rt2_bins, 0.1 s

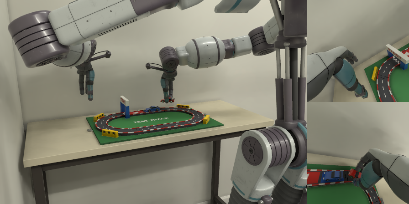R 661 79 73, 2 -1 -100, 88 -47 2, 25, tips 21 34 153, 30 79 154, 6 79 154. L 640 482 137, 1 1 -100, -100 -4 -1, 111, tips 21 8 153, 30 -123 155, 6 -124 155. Base. Camera -653 627 418, 91 -33 -25, -34 -94 -1

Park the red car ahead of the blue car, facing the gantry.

0 129 146 129 128 127 142 234 128 128 128 128 128 128 128 128 128 128 128 128 128 128 128 16 128 128 128 128 128 128 128 128 128 128 128 128
